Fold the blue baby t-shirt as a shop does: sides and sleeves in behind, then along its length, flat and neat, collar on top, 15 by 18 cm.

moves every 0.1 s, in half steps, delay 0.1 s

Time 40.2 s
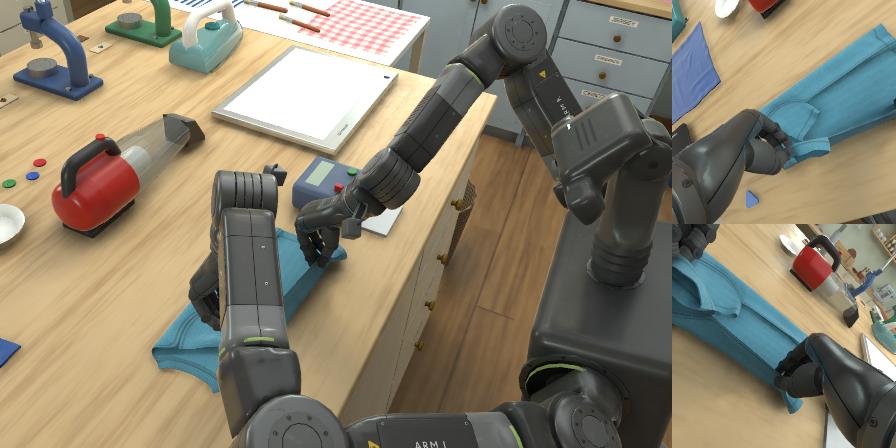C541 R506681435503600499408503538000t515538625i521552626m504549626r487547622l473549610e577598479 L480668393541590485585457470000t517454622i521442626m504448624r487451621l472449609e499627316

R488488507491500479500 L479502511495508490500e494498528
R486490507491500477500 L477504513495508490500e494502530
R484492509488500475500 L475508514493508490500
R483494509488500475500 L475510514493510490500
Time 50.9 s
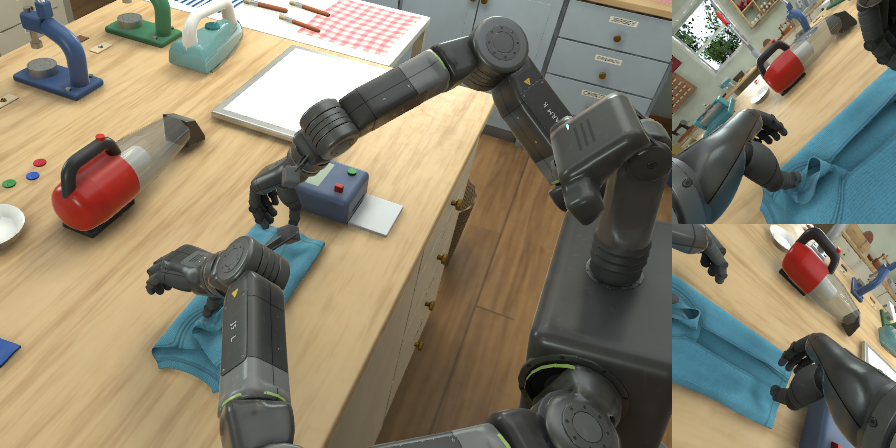C541 R488674448513599494409514538032t515523624i521571626m504570625r488571622l472573609e572605481 L456679410480597514578524442060t515491624i521416626m504416625r487415622l472413609e498638310

L479498515
L477494515
L479494513
L483492509
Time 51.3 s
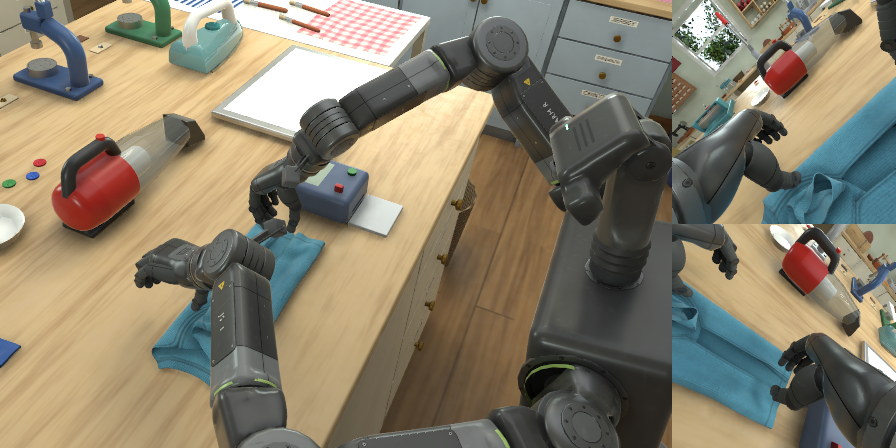C541 R488674448513599494409514538032t515523624i521571626m504570625r488571622l472573609e572605481 L451678412480597514578524442060t515491624i521416626m504416625r487415622l472413609e497638313

L494488500500498498500
L503486490498494496500
L509482477496492494500
L512482467493488490500
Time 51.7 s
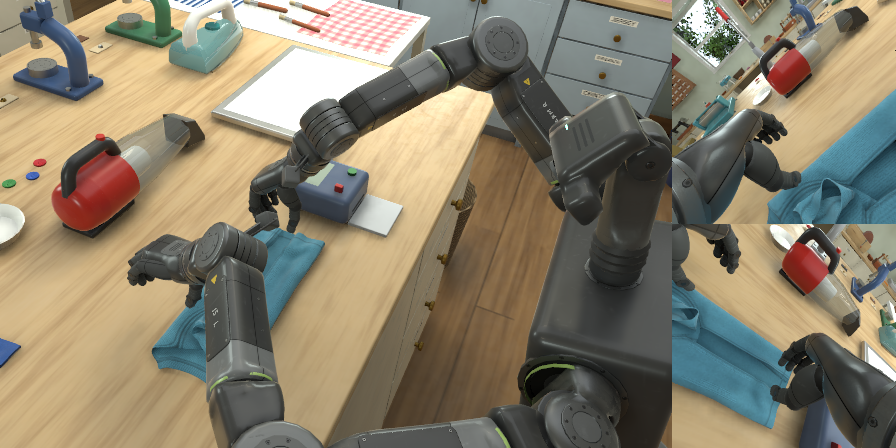C541 R488674448513599494409514538032t515523624i521571626m504570625r488571622l472573609e572605481 L450677412482598512580522444060t515491624i521416626m504416625r487415622l472413609e497637315

L514480461491486488500
L514480459491484486500
L512480459493486486500e507482490
L512482463493486488500e508480492
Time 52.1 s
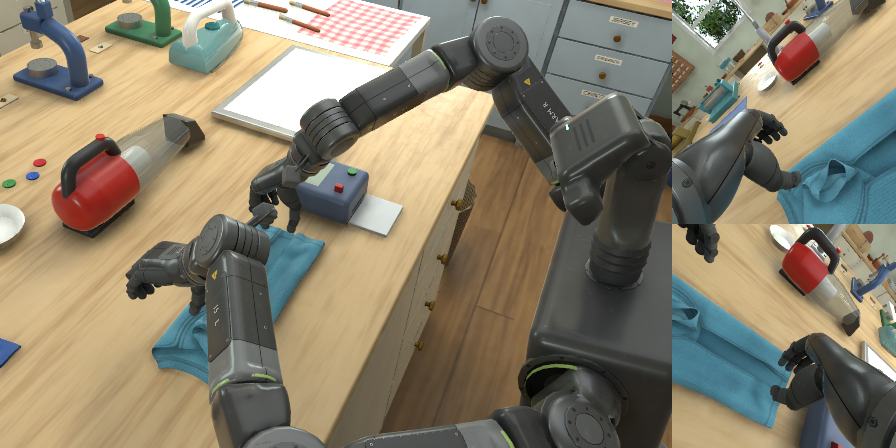C541 R488674448513599494409514538032t515523624i521571626m504570625r488571622l472573609e572605481 L452673403490599506587512452060t515491624i521416626m504416625r487415622l472413609e498634312

L510486471494490492500
L507490482496494494500
hold
L502496498
